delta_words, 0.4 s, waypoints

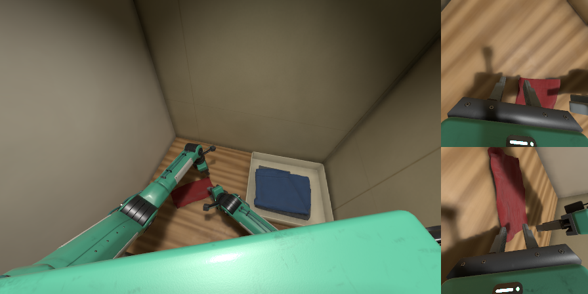R -52 839 353, -48 68 55, -30 -72 63, 35. L -81 846 494, 25 97 5, 32 -3 -95, 40. Base. Head -9 52. Camera 906, 0 79 62, 100 0 0

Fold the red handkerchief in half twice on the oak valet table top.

R left 2 up 8 near 15 tipnear 5 cw 3 tipright 2 open 15 L left 24 up 29 near 12 tipnear 6 cw 17 tipright 2 open 20 B500500500 E501501
